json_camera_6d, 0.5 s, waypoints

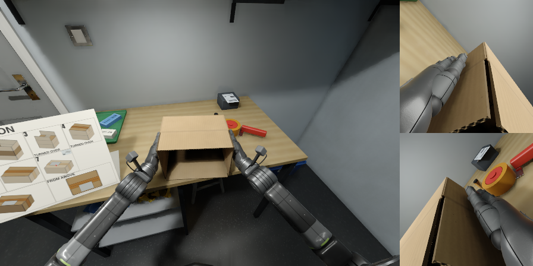R 67 46 630, -92 -22 33, 40 -50 77, 30, tips 56 104 74, 27 143 97, 4 154 102, -18 145 98, -40 122 85. L -101 53 619, 84 -29 45, 54 46 -71, 30, tips 55 -104 75, 27 -144 97, 4 -153 102, -17 -145 98, -40 -123 85. Base. Head -15 38. Camera 558, 1 -75 -66
{"right": {"position": [0.067, 0.046, 0.630], "rotation": [0.003, -0.838, -0.546, 0.398, -0.500, 0.769], "gripper": 0.030, "thumb": [0.056, 0.104, 0.074], "index": [0.027, 0.143, 0.097], "middle": [0.004, 0.154, 0.102], "ring": [-0.018, 0.145, 0.098], "little": [-0.040, 0.122, 0.085]}, "left": {"position": [-0.101, 0.053, 0.619], "rotation": [0.007, -0.839, -0.543, 0.535, 0.462, -0.707], "gripper": 0.030, "thumb": [0.055, -0.104, 0.075], "index": [0.027, -0.144, 0.097], "middle": [0.004, -0.153, 0.102], "ring": [-0.017, -0.145, 0.098], "little": [-0.040, -0.123, 0.085]}, "base": [0.000, 0.000, 0.000], "head": [-0.255, 0.671]}

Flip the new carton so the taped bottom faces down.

{"right": {"position": [0.056, 0.055, 0.625], "rotation": [0.015, -0.727, -0.686, 0.401, -0.624, 0.670], "gripper": 0.029, "thumb": [0.056, 0.104, 0.075], "index": [0.027, 0.144, 0.097], "middle": [0.004, 0.154, 0.102], "ring": [-0.017, 0.145, 0.098], "little": [-0.040, 0.122, 0.085]}, "left": {"position": [-0.090, 0.061, 0.616], "rotation": [0.010, -0.728, -0.686, 0.531, 0.585, -0.613], "gripper": 0.030, "thumb": [0.055, -0.104, 0.075], "index": [0.027, -0.143, 0.097], "middle": [0.004, -0.153, 0.102], "ring": [-0.017, -0.145, 0.097], "little": [-0.039, -0.123, 0.085]}, "base": [0.000, 0.000, 0.000], "head": [-0.255, 0.672]}
